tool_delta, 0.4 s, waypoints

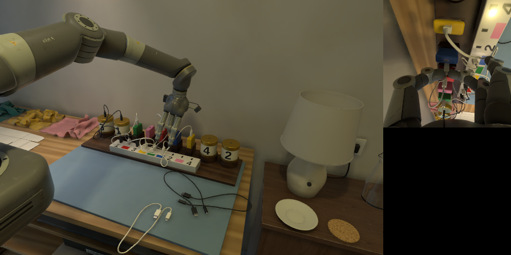R -66 487 956, -15 98 15, -34 9 -94, 5, tips 0 -17 159, 30 94 176, 0 12 161, -30 94 176. Base. Camera 627, 2 45 89, 100 -4 0

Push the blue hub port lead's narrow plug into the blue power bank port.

R496499482499495501495t500505496i500499500m500491495r500501500 B500500500
